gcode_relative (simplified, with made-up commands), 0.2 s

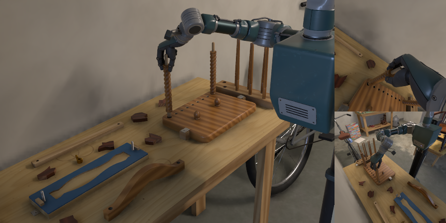R 617 -16 1049, 6 -1 -100, 100 1 6, 19, tips 14 36 125, 22 70 127, 3 69 127, -10 40 66, -21 39 60. Base. Camera -337 947 1558, 63 -63 -46, -72 -69 -5

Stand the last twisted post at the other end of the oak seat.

G91 G1 X0.1 Y-0.3 Z-4.5 A0.0 B0.0 C0.0 S3.5
